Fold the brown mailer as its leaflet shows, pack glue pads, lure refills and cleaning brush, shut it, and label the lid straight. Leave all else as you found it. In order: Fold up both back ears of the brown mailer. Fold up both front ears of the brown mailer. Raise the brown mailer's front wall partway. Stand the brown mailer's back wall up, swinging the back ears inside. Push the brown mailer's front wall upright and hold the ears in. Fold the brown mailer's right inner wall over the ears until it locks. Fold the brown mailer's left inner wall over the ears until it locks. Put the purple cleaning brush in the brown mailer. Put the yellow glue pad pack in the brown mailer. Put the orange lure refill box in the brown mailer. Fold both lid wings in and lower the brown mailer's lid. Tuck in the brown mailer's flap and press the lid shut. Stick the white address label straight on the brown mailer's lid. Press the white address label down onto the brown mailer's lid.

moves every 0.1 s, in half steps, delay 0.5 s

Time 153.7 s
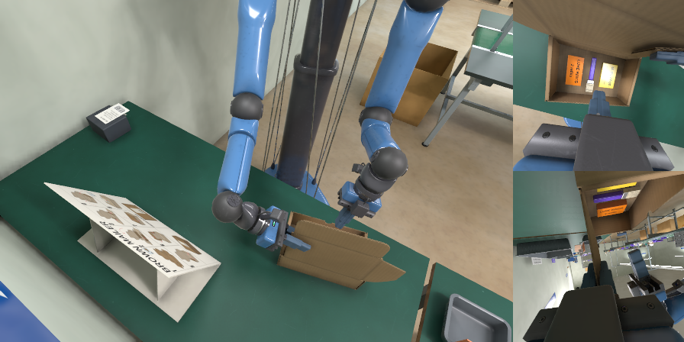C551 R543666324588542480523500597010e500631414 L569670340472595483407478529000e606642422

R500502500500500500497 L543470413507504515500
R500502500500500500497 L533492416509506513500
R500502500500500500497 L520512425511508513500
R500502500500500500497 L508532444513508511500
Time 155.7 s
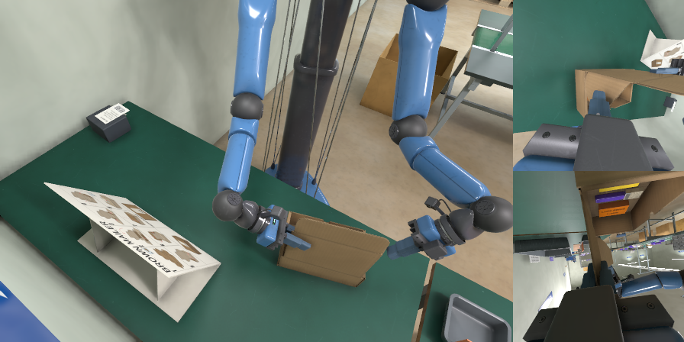C551 R543666325588543478521506598010e501632416 L593666320441580495424446537000e618633401

R512518527465502511500 L502532522486500505500
R512520525465500509500 L504532520485502507500
R510522523465500509500 L505534518484502505500
R510524521465500509500 L505534516484500505500
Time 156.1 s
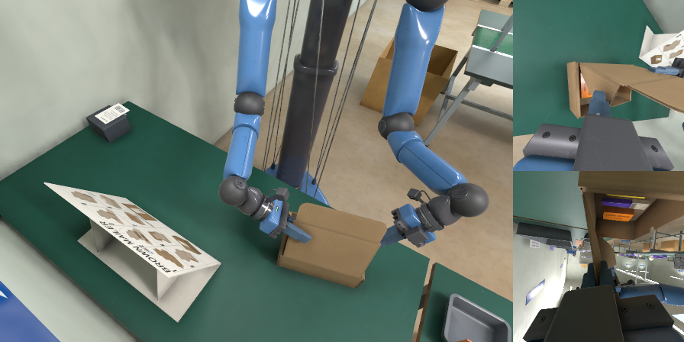C551 R544668331585542468521530593010e503639429 L588669328439578490426447541000e616639412

R509524519467500509500 L505534512484500505500
R509524517469500510500 L505532508482500505500
R507524515469500510500 L506532506482500505500
R507524515471500508500 L510526501486500505500
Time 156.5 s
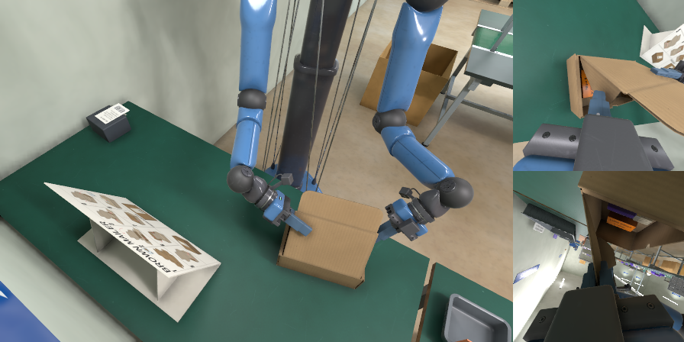C551 R546671337581539456518555582010e505643442 L589675333436575482428449547000e616643422

R505516508484500505500 L523500486
L534466471502500498500
R502502500500500500497 L530436476505496492500
R500502500500500500497 L512420495503492486500
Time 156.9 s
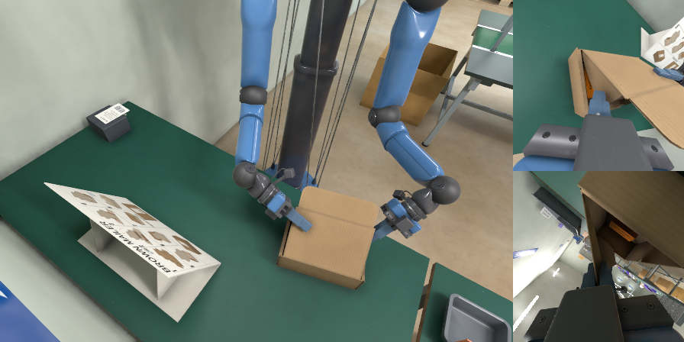C551 R547675341579532447513575565010e506645451 L590682336433569472429454554000e616645431

R500502500500500500497 L477424516503490484500
R500502500500500500497 L444438530503490484500
R500502500500500500497 L425456538501492486500
R500500500500500500497 L417470542501494488500
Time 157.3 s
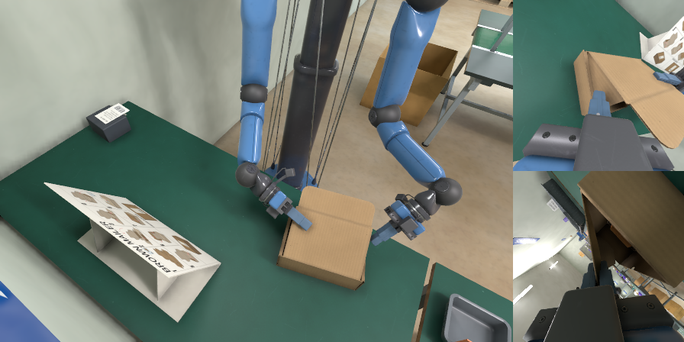C551 R548678343577528443510583554010e506646454 L595682334432566468430456556000e617645430

R500500500500500500497 L414480543503494490500
R500500500500500500497 L414486545503494490500
R500500500500500500497 L416490548503494488500
L416492550503494486500
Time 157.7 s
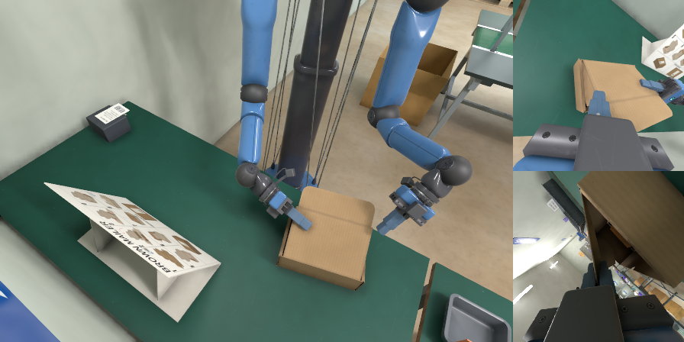C551 R548679343577528443510584554010e506646455 L591666336443574465422463550000e615645432

L418496554503492486500
R500500500500500500497 L428500555503492488500
R500500500500500500497 L460510547501496492500
R500500500500500500497 L493526538
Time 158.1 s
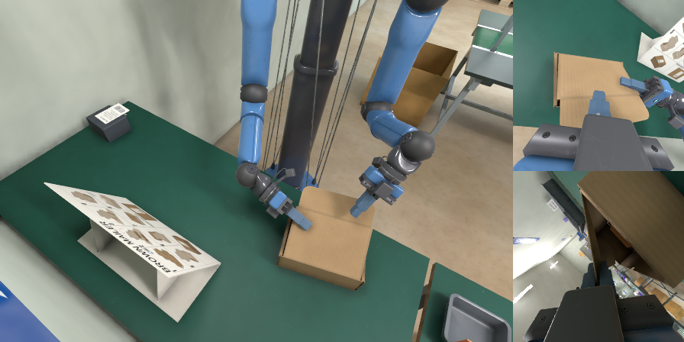C551 R548679343577528443510584554010e506646455 L572661345452580464416469545000e612646439

L508542527
L509556519
L504566506
L499570492
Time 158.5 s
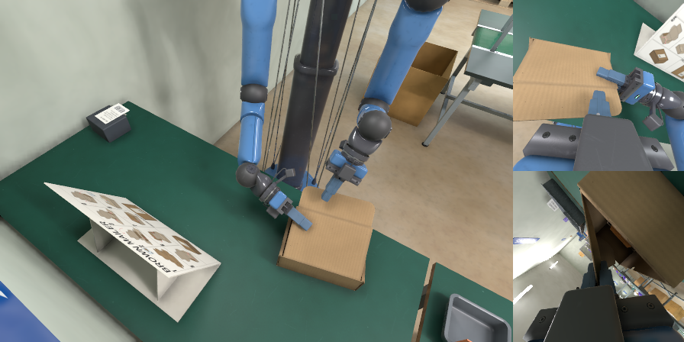C551 R548679343577528443510584554010e506646455 L555660357463585463411478539000e610646442

L496556480
L494540475
L494528473
L492522473
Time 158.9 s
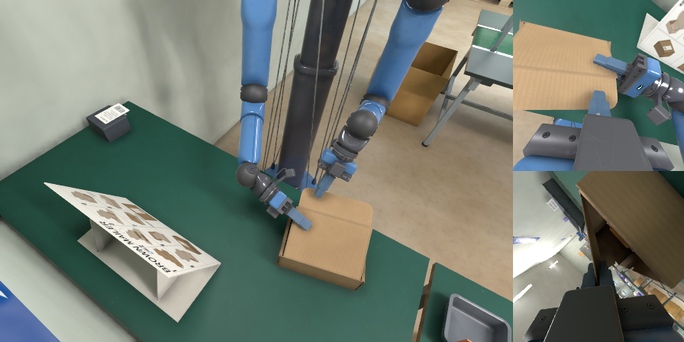C551 R548679343577528443509584554010e506646455 L554668363464585462410479539000e614646449

L494516475
R502500504500498500500 L496510480
R503508508492498501500 L497510488
R505516512482498505500 L500514498
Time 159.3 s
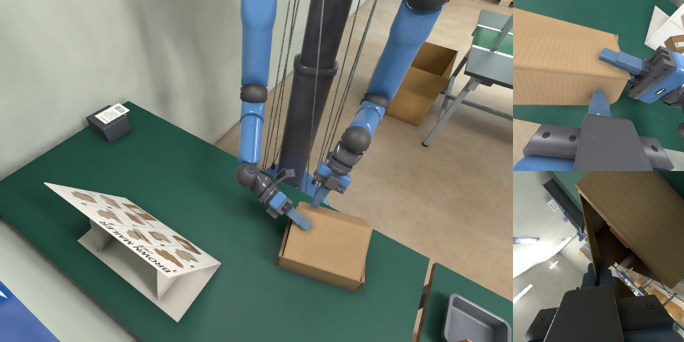C551 R548679343577528443509584554010e506646455 L553679360464585462410479539000e614646450

R505518516479498506500 L502514502
R505518514481498507500 L502510504
R505520512482498505500 L502506504
R503518510484498505500 L502504502
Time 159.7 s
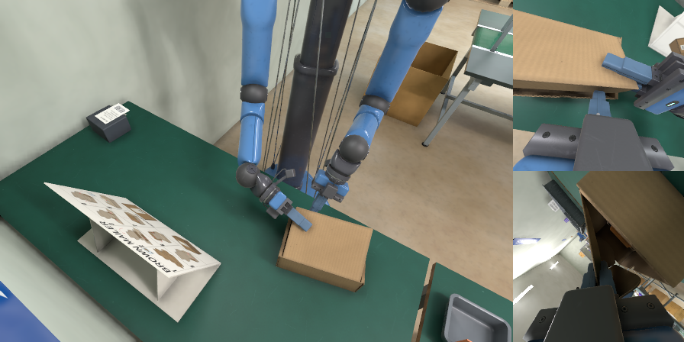C551 R548679342577528442510584554010e506646454 L552682356464586463410479539000e612646446

R501512508490498503500 L500502500
hold
hold
hold
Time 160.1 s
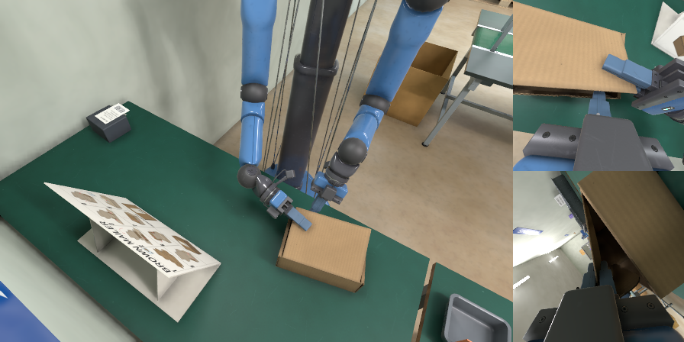C551 R548682344576523439506591541010e506646457 L553685357464586463410479539000e613646447

L505488510500502502500
L512476523500504500500
L525452512502502496500
L535434489507498490500
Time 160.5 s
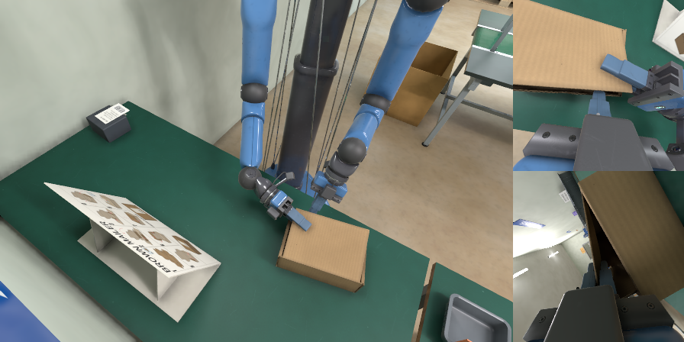C551 R549684344575519437504594534010e506646457 L553686358464586463410479539000e614646448

R500502502 L538448455509496489500
L536474427509496489500
L533496412509496487500
R500502500500500500514 L527512416509496489500
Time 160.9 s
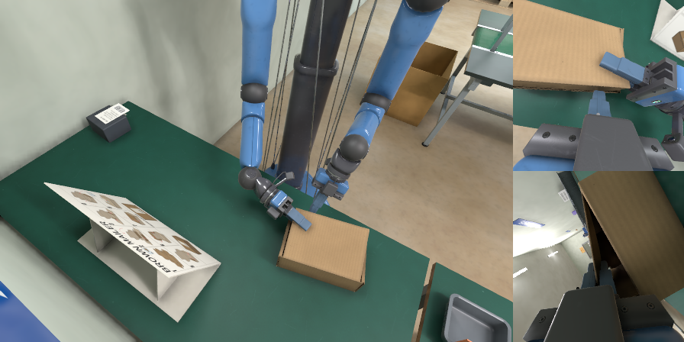C551 R549684345576519438504594534010e506646457 L554684361464586464411479540000e615646451

R498500494500502500500 L516522453507498492500
R497500490500504500500 L507528492
R497500492 L503518508
hold
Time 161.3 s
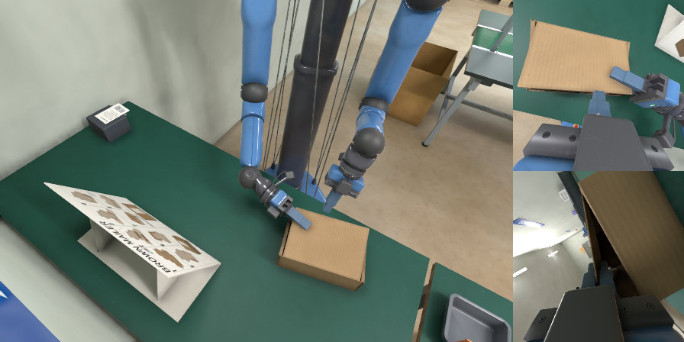C551 R549684345576519438504594534010e506646457 L563674350472591469408484537000e608645436

L500502502
R494498502500502498500
R471496510500510496500
R446494518500518494500
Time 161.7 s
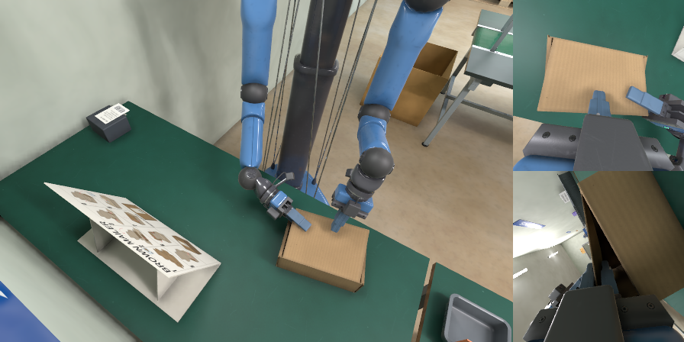C551 R549684344575520437504594534022e506646457 L566678342476593472407487535000e607644430

R444492518504522498500
R453490512508526505500
R461488509511526507500
R463488507514524505500 L502504502
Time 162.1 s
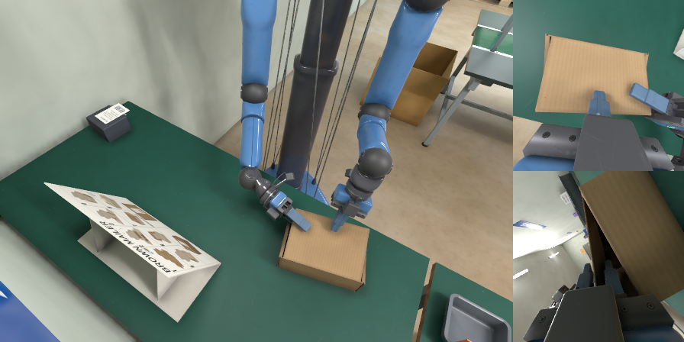C551 R548684344574519436505594534024e506646457 L566679342476593472407487535000e607645431

R474484500516518503500 L502518506
R485480493520514502500 L503534510
R489478487524512500500 L503540510
R489478487524510500500 L503540508
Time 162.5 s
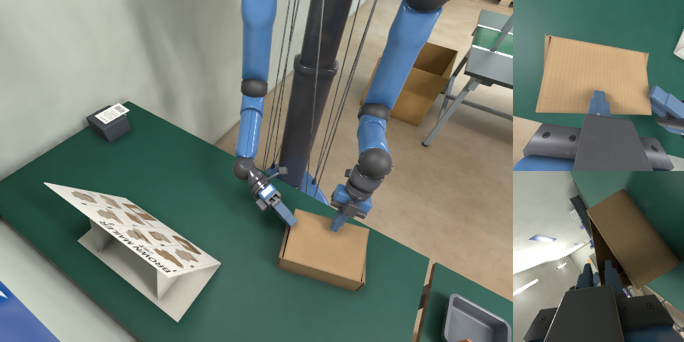C551 R537683347563521426511593535024e507646467 L566679342476593472407487535000e607645431

R489478487524510500500 L502536506
R489478487524510500500 L502532504
R489478487524512500500 L502520502
R491478489522510500500
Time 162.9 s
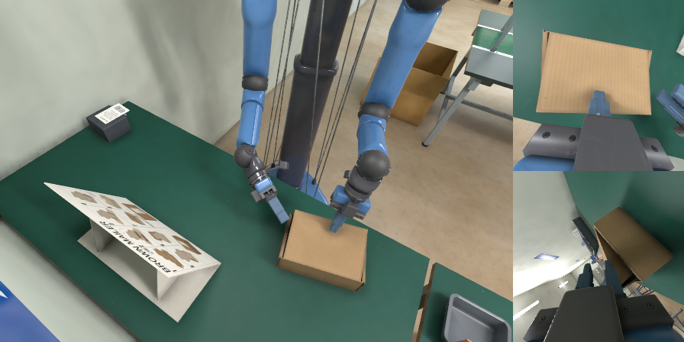C551 R531678347550535421514587547024e507646472 L566683344476593472407487535000e608645434

R494486494514506499500
L500502500
hold
R500500500
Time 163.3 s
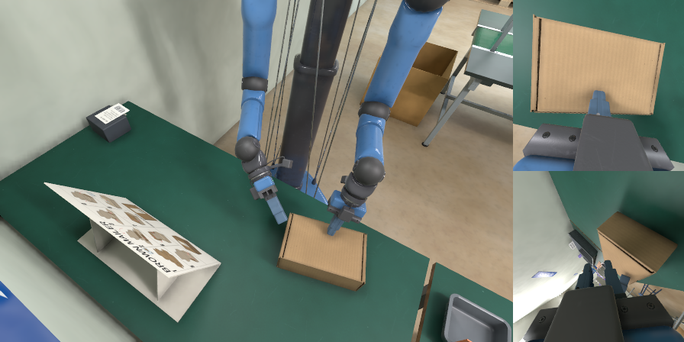C551 R528674344545547424518579559024e507646469 L567690345476593472407487535000e609645436

R492500499500500502516 L500496500
R456502497495502508500 L500466500
R416504495493502513500 L500438500
R398504496493502517500 L500452500
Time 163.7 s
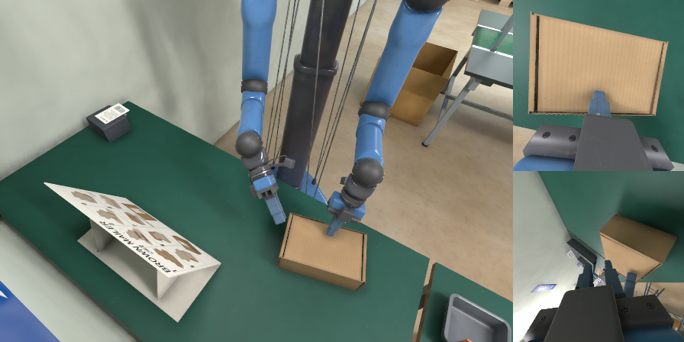C551 R527671343542555427521572566024e507646465 L567691345476593472407487535000e609645436

R394504494491502517500
R394506494491502517500
R396504494490504519500
R398504494490504519500
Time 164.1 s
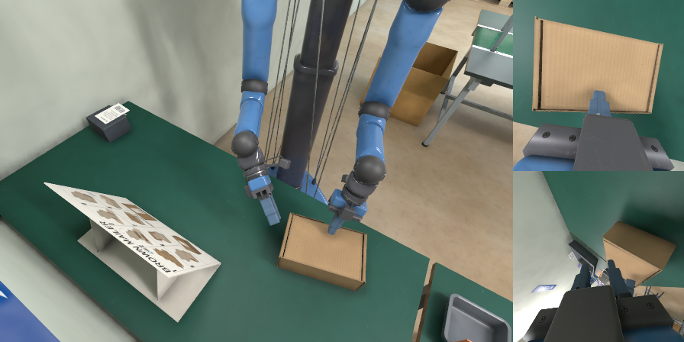C551 R521672342539555426519574565040e507646465 L567686345476593472407487535000e609645435

R398504496493502517500
R396504496493502517500
R396504494490504519500
R396506494490504519500
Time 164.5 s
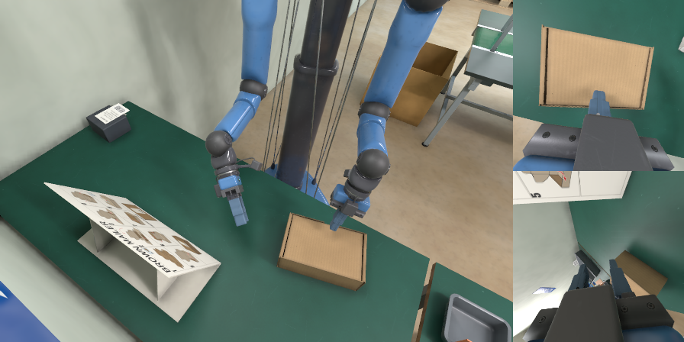C551 R494673341529554421508581558040e506646462 L567682345476593472407487535000e608645434

R404504497493502517500
R440502497495502510500
hold
hold
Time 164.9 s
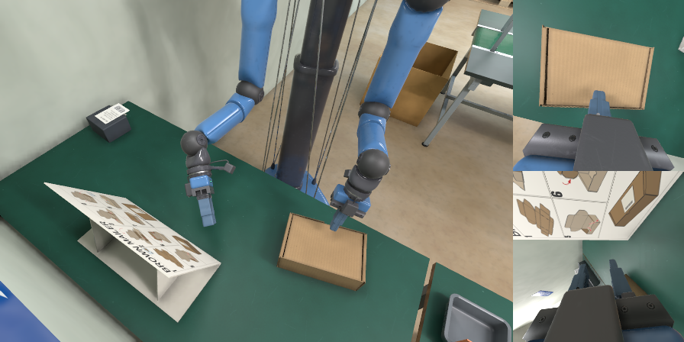C551 R474674340522552418499584553040e503646458 L567682345476593472407487535000e608645434

hold
hold
hold
B499499495
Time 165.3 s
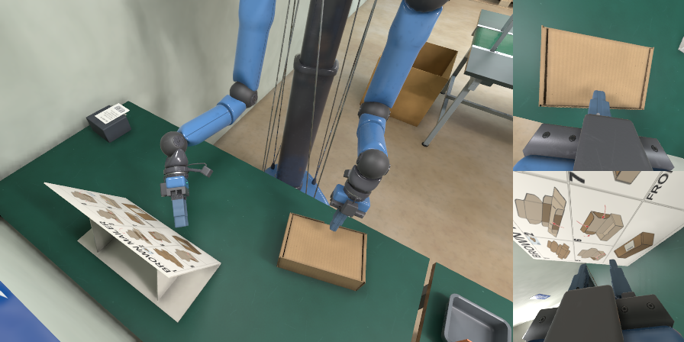C551 R458675339516550415491587549040e497645452 L567682345476593472407487535000e608645434

B496497485
B492495473
R498498504500500500500 B488493463
B485491453
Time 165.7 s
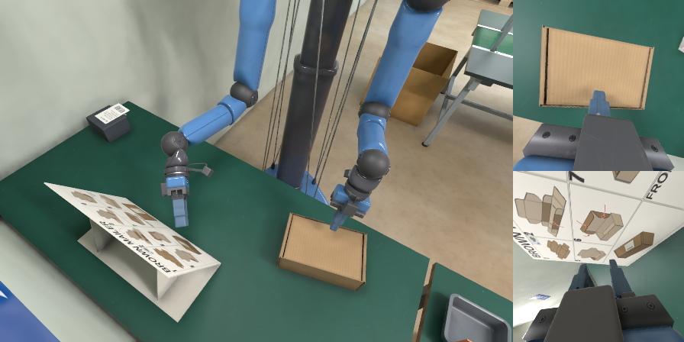C551 R458674339516550415491587549040e497645453 L567682345476593472407487535000e608645434

B483489445
B481487438
B479487432
B477486427
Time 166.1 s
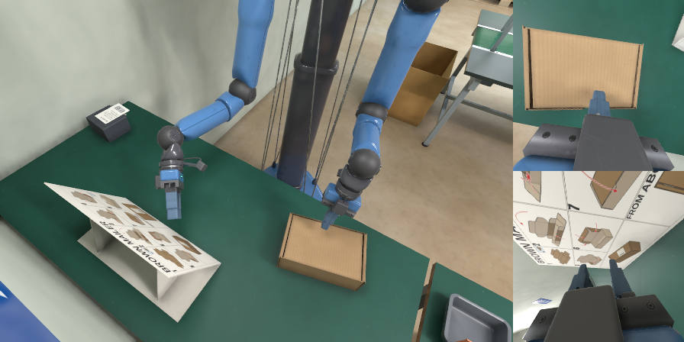C551 R450675347511550414494586550040e496645457 L558683347475593474409487540000e606645434

B476486424
B476485422
B476486422
B476486424
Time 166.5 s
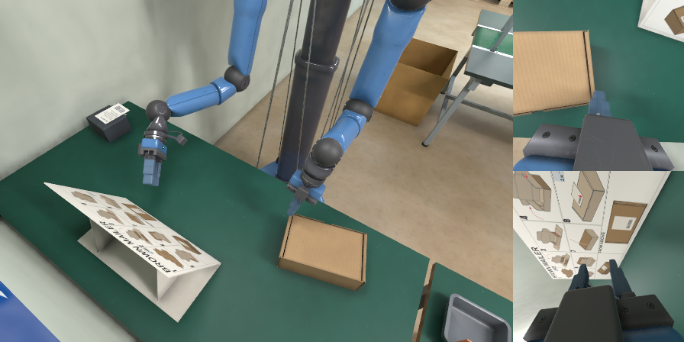C551 R425674378495550414503586550040e490645477 L532682359471593478418487556000e595645436

B477486427
B479487432
B481488438
B483490446
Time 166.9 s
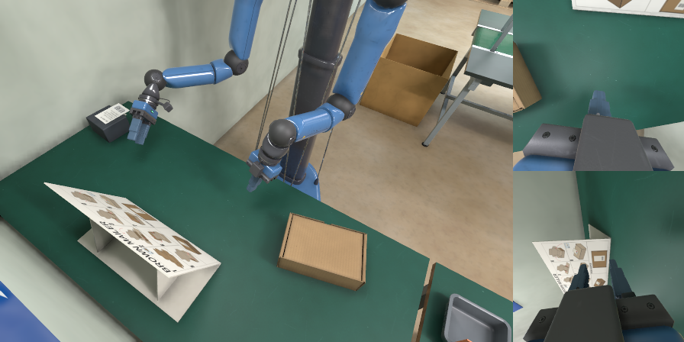C551 R402674425475550417515586548040e489645505 L502682381466593486433487573000e581645441

B486491455
B489493463
B493495473
B496497485
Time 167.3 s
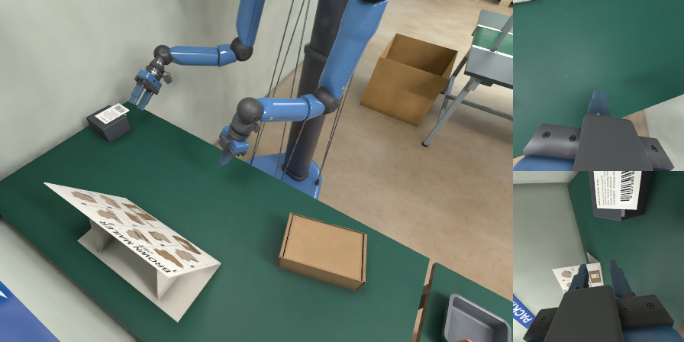C551 R391674472458550424525587544040e493645532 L479682408464593493451487586000e569645449

hold
hold
hold
hold
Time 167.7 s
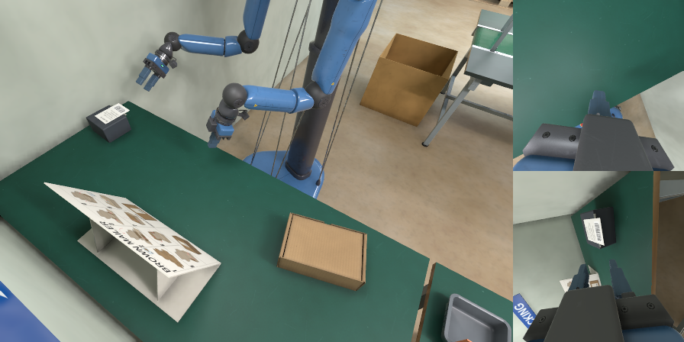C551 R390674501448550430530587540040e499645548 L468682426463593498462487592000e563645456

hold
R469518480
R437538457
R422544446500498500500
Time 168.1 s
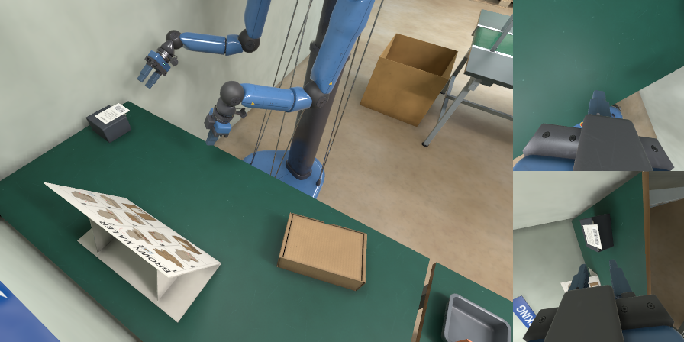C551 R390674504447550431531586540040e501645551 L467682427463593499464487592000e561645457

R428544450
R456526471
R489506491
hold
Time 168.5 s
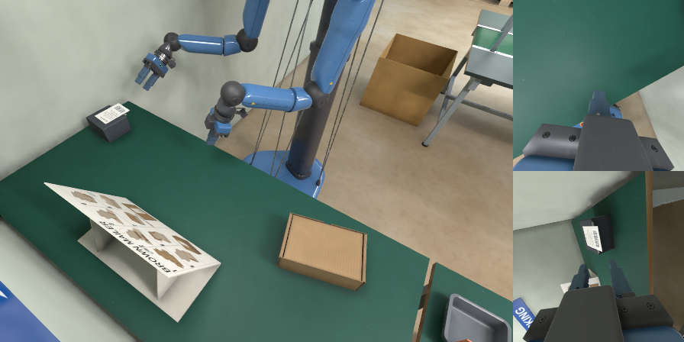C551 R386677501447550431531587539040e498644551 L468682428463593499464487592000e561645457

hold
hold
hold
R496504500
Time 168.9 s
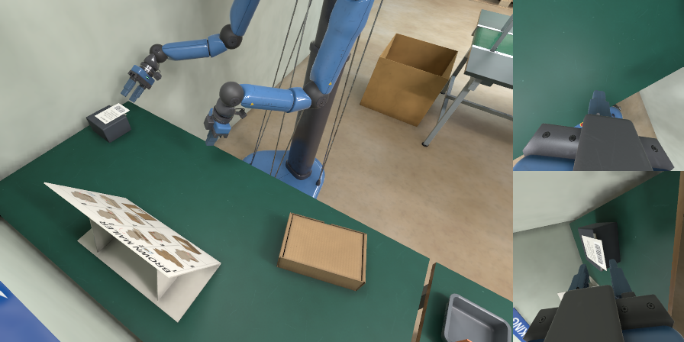C551 R373685492448550431531586540040e482639547 L467683427464593499464487592000e561645457

R496502500
hold
R500498500
hold
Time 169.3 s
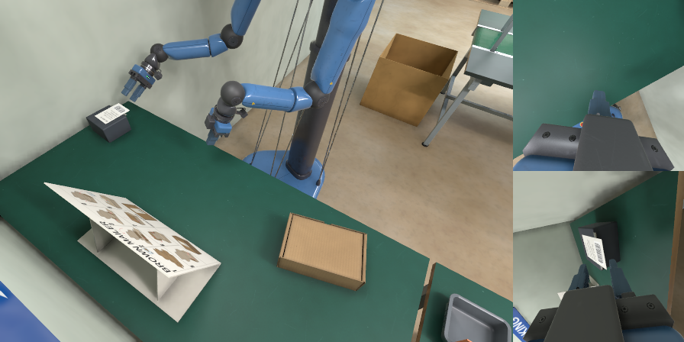C551 R374684493448550431531587540040e482639547 L467682428463593499464487592000e561645457

hold
R493522491
R483540481
R480530474
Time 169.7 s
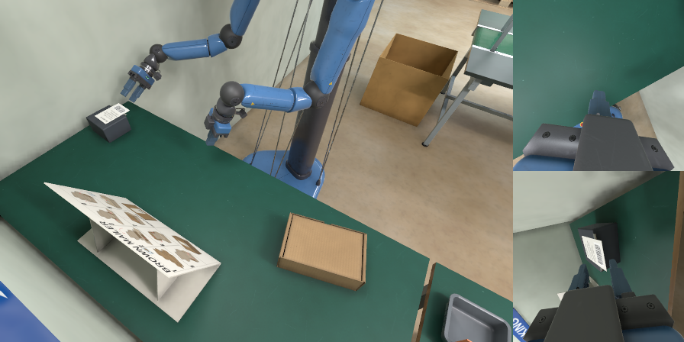C551 R373685493448550431531587540040e481639547 L467682428463593499464487592000e561645457

R478510472
R478502472
R482500475
R489498483
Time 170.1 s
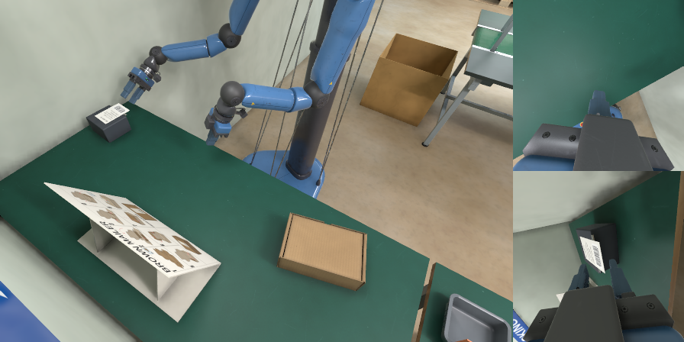C551 R372688491448550431531587540040e480639546 L467682428463593499464487592000e561645457

hold
hold
R502500502500500500460
hold
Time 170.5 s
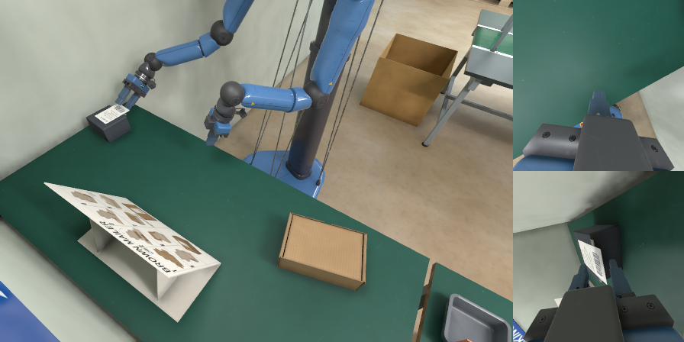C551 R367691485448550431531587540040e472634543 L467682428463593499464487592000e561645457

hold
hold
hold
hold
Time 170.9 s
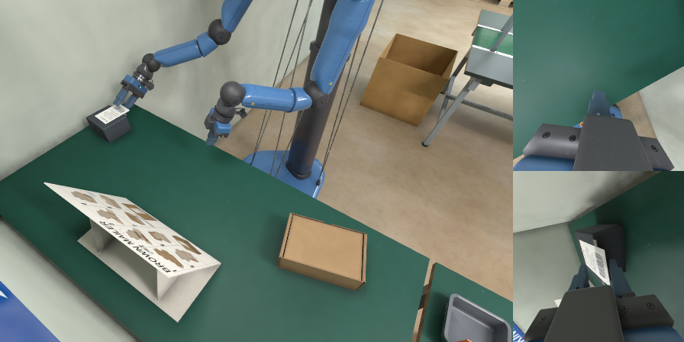C551 R366691484448550431531586540040e470633542 L467682428463593499464487592000e561645457

hold
hold
R502508502
hold
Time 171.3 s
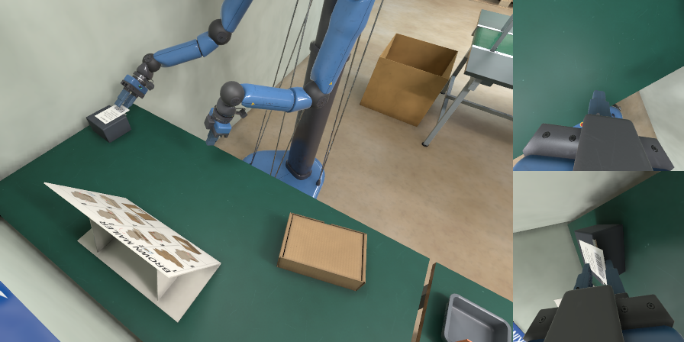C551 R367691484448550431531586540020e470633542 L467682428463593499464487592000e561645457

hold
R502490504
R502470504
R502446504
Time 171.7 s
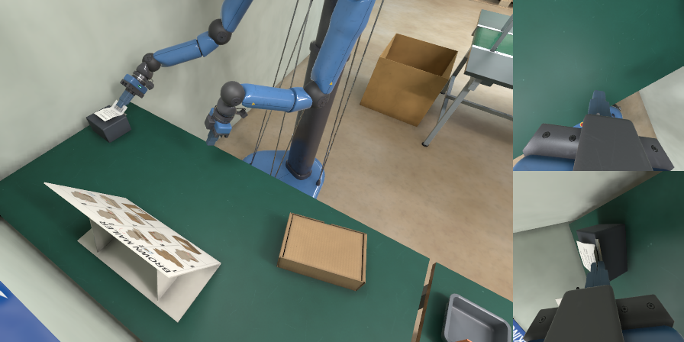C551 R366690484448549431530587539000e470633542 L467682427463593499464487592000e561645457

R504434506
R507428509
R506432504
R504460502
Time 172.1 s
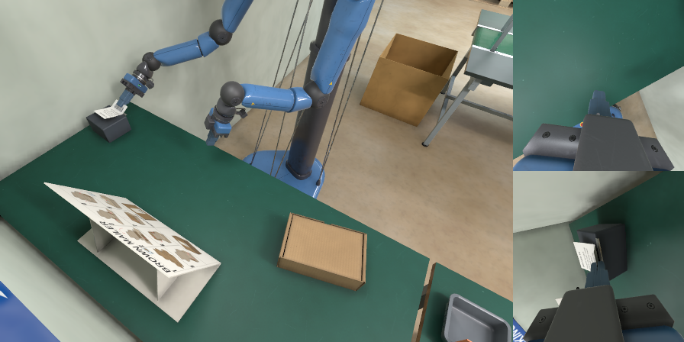C551 R367688484448550431530587539000e471634542 L467682428463593499464487592000e561645457

hold
hold
hold
R500498500
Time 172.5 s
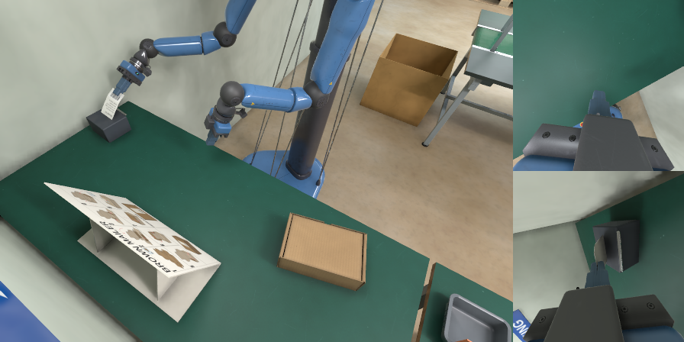C551 R368672486448550431531586540000e476636544 L467682428463593499464487592000e561645457

hold
R502496500
R502496500
R502498500
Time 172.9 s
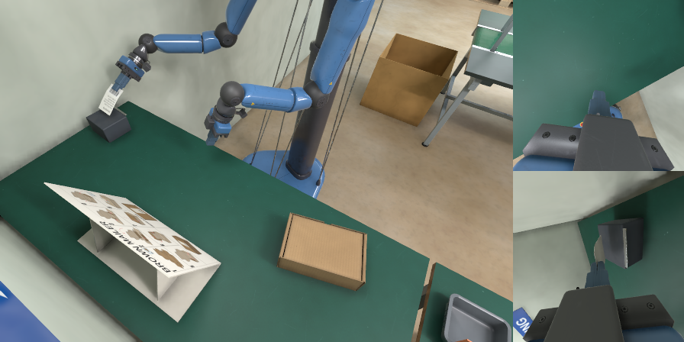C551 R368671486448550431531586540000e476637544 L467682428463593499464487592000e561645457

hold
hold
R534496471500496500500 L519490459504482498500
R569492443500492500500 L539480417506462496500
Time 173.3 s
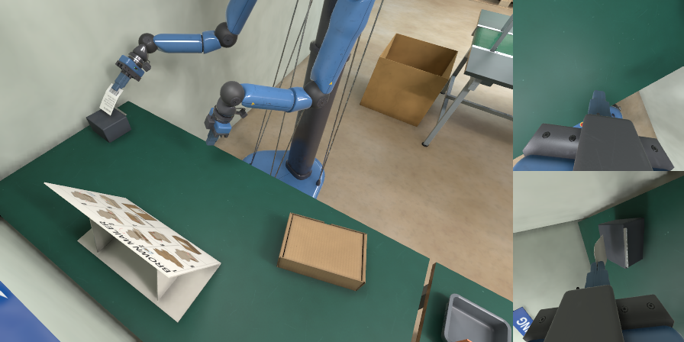C551 R368670486448550431531587540000e476637544 L467682428463593499464487592000e561645457

R584490432500492500500 L548476401508454495500
R584488430500492500500 L550476402508456495500
R582490432500492500500 L548476403508456495500
R579492434500492500500 L544476405508456495500
R577492434498492500500 L544476405506456494500
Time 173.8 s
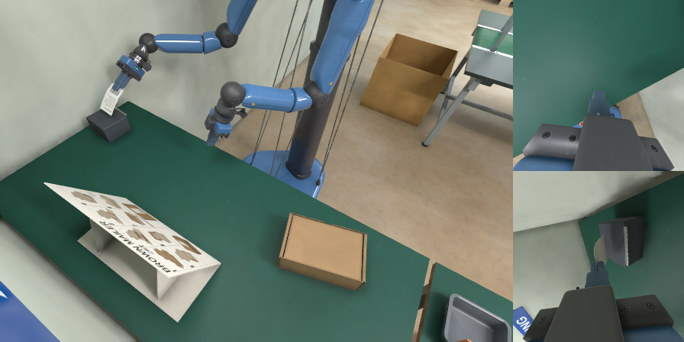C551 R373670482450550430530586540000e481639543 L470681422464593497455486588000e561645455

R579492434498492500500 L545476405506454494500
R581490434500492500500 L545478405508456495500
R582490432500492500500 L543478409506460494500
R580490432500492500500 L526486444504474496500
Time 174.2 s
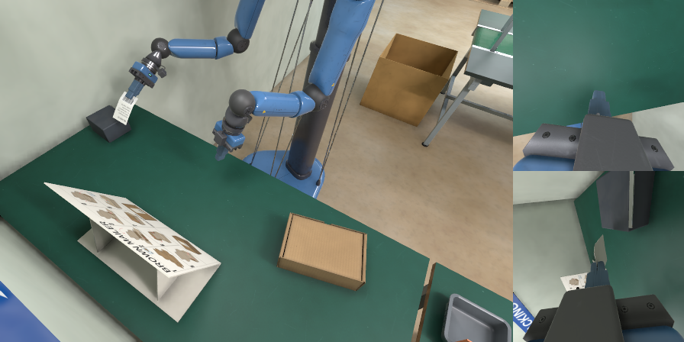C551 R389668468453551428528586542000e490642542 L479676403469595493431483570000e560644451

R579492434500490500500
R579490436498490500500
R579490436498492500500 L500498504
R581492434500492500500
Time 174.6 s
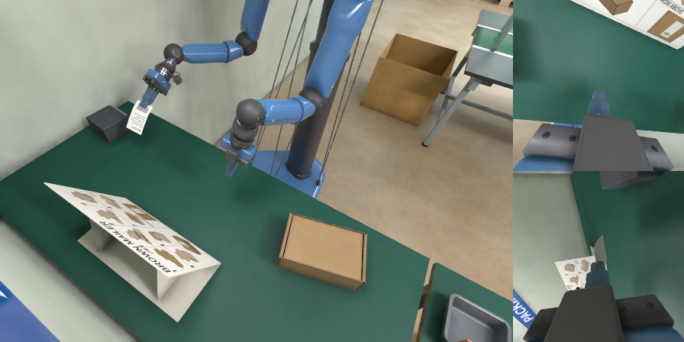C551 R409666452458550425525586544000e500644541 L490671379476597489409482538000e554641440

R582490432500492500500
R580490432500492500500
R579492434500492500500
R579492434500490500500
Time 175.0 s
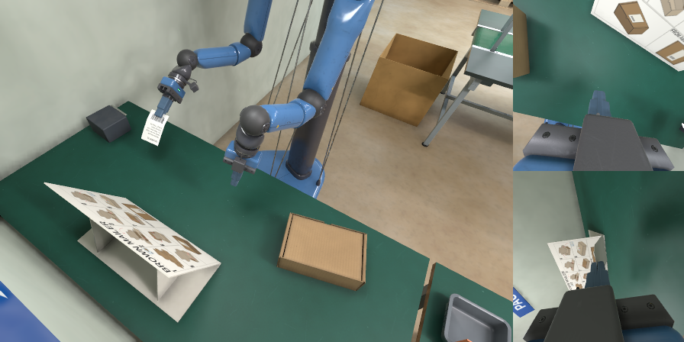C551 R424664439462550422522587545000e503644540 L493670374478597489406483531000e554641438

R579490434498490500500
R581490434498492498500
R581490434500492500500 L500500500
R581490434500492500500
